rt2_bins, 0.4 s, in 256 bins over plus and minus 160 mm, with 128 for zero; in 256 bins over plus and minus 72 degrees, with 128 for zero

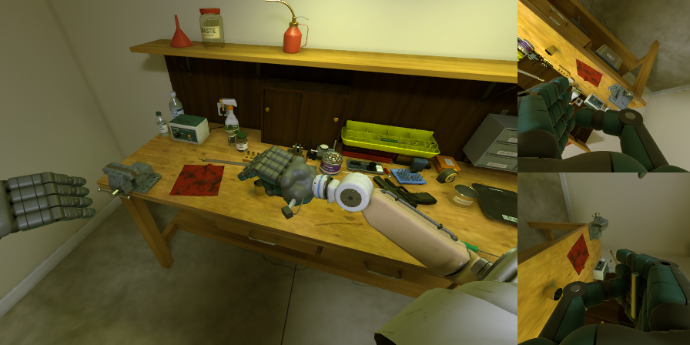R 513 -255 276, 82 51 -27, 21 17 96, 0, tips 0 26 151, 43 33 184, 14 33 184, -14 33 184, -43 33 184. L 628 240 277, 47 -54 -70, 23 84 -49, 18, tips 0 -30 145, 43 -73 184, 14 -73 184, -14 -73 184, -43 -73 184. Camera 93 -40 695, 68 -36 -65, -46 -89 0

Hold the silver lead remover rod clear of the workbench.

0 155 191 136 124 132 151 255 128 128 128 128 128 128 128 128 128 128 128 128 128 128 128 131 116 149 161 98 100 226 128 128 128 128 128 128 128 128 128 128 128 128 128 128 128
